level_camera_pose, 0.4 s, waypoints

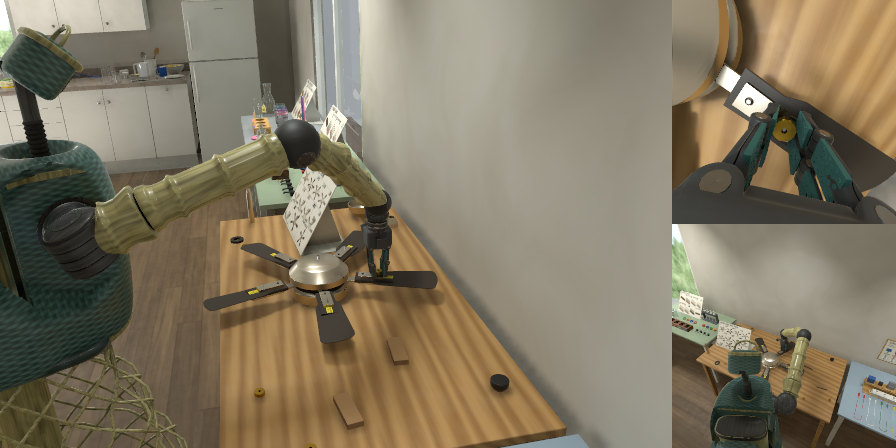R 102 851 1647, 0 100 0, 98 0 21, 23. Base. Camera 1708, -2 39 92, 100 4 0
R525713662500600500598500521023 B500500500

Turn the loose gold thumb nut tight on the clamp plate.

R525713662500600500577500437014
